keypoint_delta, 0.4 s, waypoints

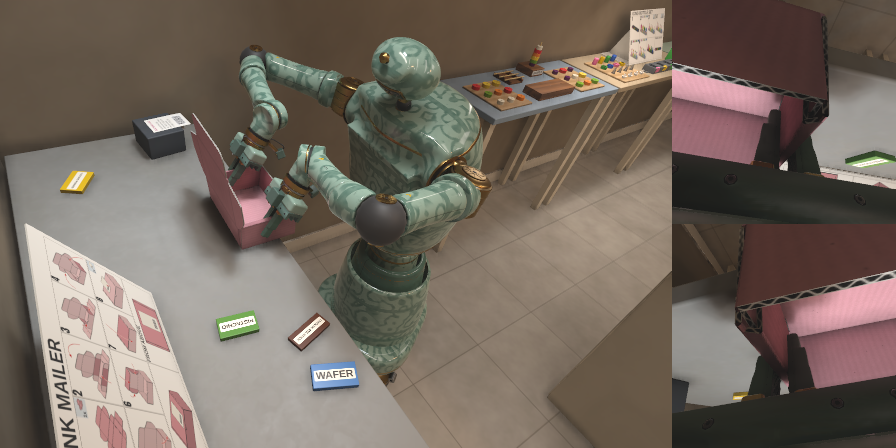R -198 731 948, -48 83 -29, 53 0 -85, 9. L -79 733 763, -47 84 -29, 53 0 -85, 9. Base. Camera 1636, 9 67 74, 99 -13 0

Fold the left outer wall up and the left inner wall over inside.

R464501424504501496499501504 L465501425497500505502499497 B500500500
